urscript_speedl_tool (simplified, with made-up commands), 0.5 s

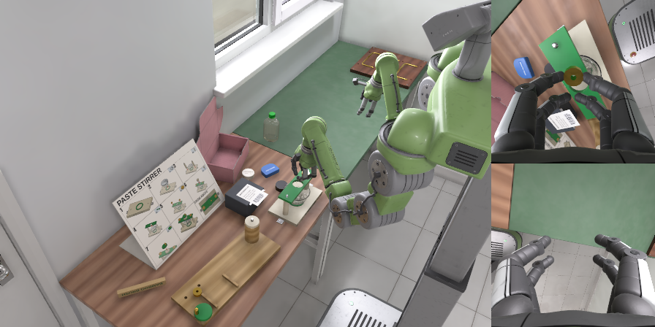R 501 1005 1491, -7 94 34, 28 -30 91, 66, tips 19 -41 147, 18 41 147, -18 41 147, -18 -41 146. L 217 1121 1196, -7 98 17, 41 18 -90, 23, tips 18 20 147, 18 -20 147, -18 -10 143, -18 10 143. Base. Camera 1275, 0 67 75, 100 0 0

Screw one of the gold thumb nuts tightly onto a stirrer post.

right: speedl(in_tool([0.000, 0.001, 0.001, 0.00, 0.00, 0.00]), a=5)
right: rq_move(121)
right: set_thumb([0.000, 0.000, 0.000])
right: set_index([0.000, 0.000, 0.000])
right: set_middle([0.000, 0.000, 0.000])
right: set_ring([0.000, 0.000, 0.000])
left: speedl(in_tool([0.071, -0.060, 0.022, -0.30, -0.04, -0.19]), a=5)
left: rq_move(240)
left: set_thumb([0.000, -0.004, -0.001])
left: set_index([0.000, 0.005, -0.002])
left: set_middle([0.000, 0.004, -0.001])
left: set_ring([0.000, -0.004, -0.001])
set_base([0.000, 0.000, 0.000])
